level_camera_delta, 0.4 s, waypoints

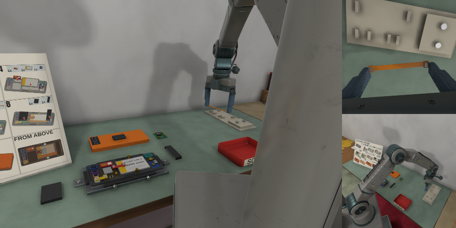R 205 260 831, 2 100 -2, 66 -2 -75, 101. Base. Camera 325, 2 34 94, 100 -5 0

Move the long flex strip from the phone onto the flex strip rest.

R549522571502527500494 B500500500
